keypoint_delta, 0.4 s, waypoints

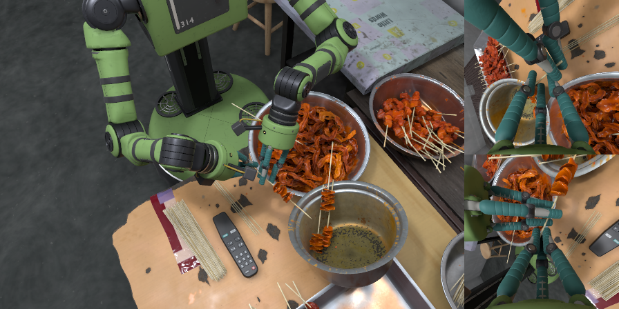R -17 801 403, 61 76 22, 11 20 -97, 6. L 16 811 382, -28 77 -58, -57 35 74, 22. Camera 1504, -7 87 48, 100 8 0

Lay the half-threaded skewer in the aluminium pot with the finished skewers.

R500500499500501496499499507 L500500500511493484486508516
